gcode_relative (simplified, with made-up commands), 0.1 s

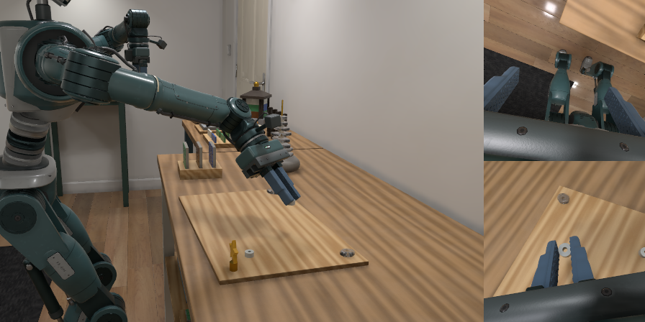R 450 -614 94, 35 -61 -71, -86 -51 1, 16. L 309 170 250, 0 0 -100, 0 -100 0, 110. Base. Camera 19 -1359 387, 39 89 -25, 92 -39 2

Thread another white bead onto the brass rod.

T1 G91 G1 X10.8 Y20.8 Z7.5 A0.0 B0.1 C2.9 S0.5
